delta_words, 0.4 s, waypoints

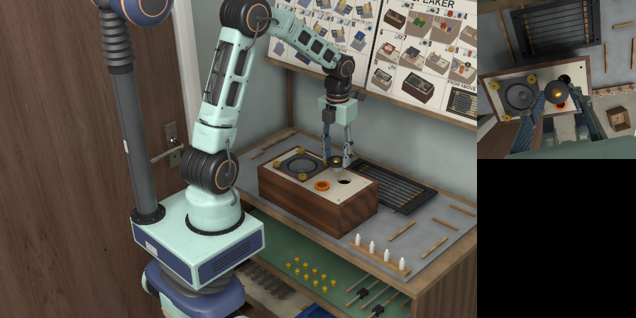R 218 895 1498, -1 100 0, 72 1 -69, 55. Base. Camera 1090, -4 51 86, 100 7 0

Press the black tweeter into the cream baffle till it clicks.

R right 20 down 20 near 14 cw 5 tipright 1 close 10 B500500500
